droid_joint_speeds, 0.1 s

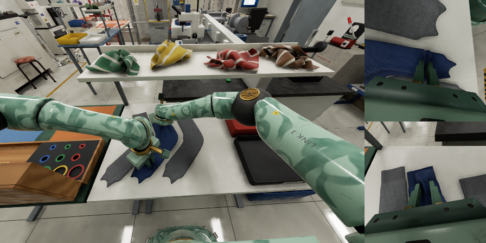R joints 95 -6 -118 64 -146 50 -111, 643 96 26, 65 24 -72, 34 -94 -1, 23. L joints 102 31 -116 121 101 -80 -13, 389 116 21, 0 0 -100, -80 61 0, 9. Torso joints 270. Base. Head -3 48. Camera 174 -4 503, 67 -3 -74, -5 -100 0

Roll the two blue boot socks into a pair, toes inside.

[-0.02, -0.03, 0.00, -0.04, 0.00, 0.00, 0.00, 0.75, 0.00, 0.08, -0.03, 0.13, -0.06, 0.00, 0.06, 0.78, 0.000, 0.000, 0.000, 0.00, 0.00, 0.00]
